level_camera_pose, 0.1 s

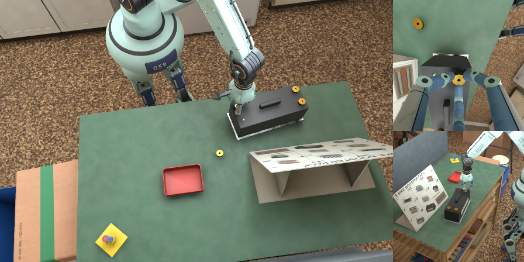R 122 972 515, 0 100 1, 18 -1 98, 19, tips 0 -17 146, 16 9 146, -15 9 146. Base. Camera 1097, -3 92 39, 100 3 0
R531743379500600501518499598019t500500500i500500500m500500500 B500500500

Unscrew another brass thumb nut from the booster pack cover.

R530742379501600500467500594005t500510495i487492493m515495493
